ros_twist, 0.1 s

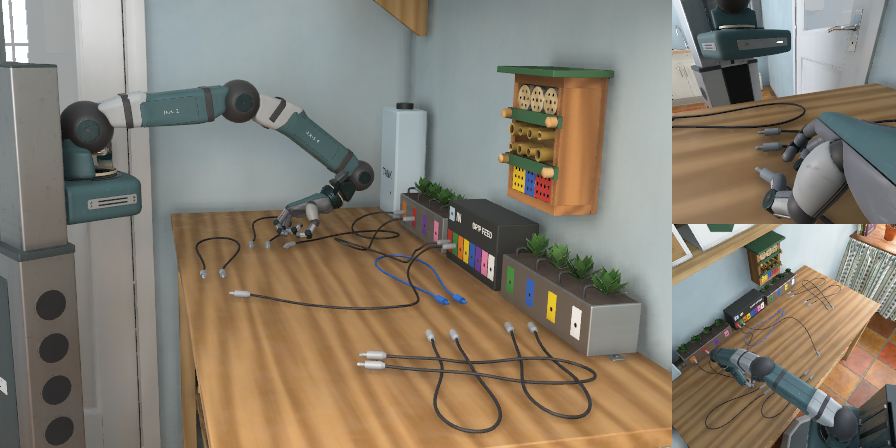R 468 -203 18, -62 -30 -72, -44 90 1, 9, tips 18 30 106, 18 65 107, 6 43 75. Base. Camera -735 -1617 479, 67 71 -22, 73 -69 2

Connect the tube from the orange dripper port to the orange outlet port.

twist: {linear: {x: -0.036, y: -0.018, z: -0.020}, angular: {x: -0.19, y: 0.26, z: -0.23}}
gripper: {position: 0.010}
thumb: {thumb_x: 0.000, thumb_y: 0.000, thumb_z: 0.000}
index: {index_x: 0.000, index_y: 0.000, index_z: 0.000}
middle: {middle_x: 0.000, middle_y: 0.000, middle_z: 0.000}
cmd_vel: {linear: {x: 0.000, y: 0.000}, angular: {z: 0.00}}
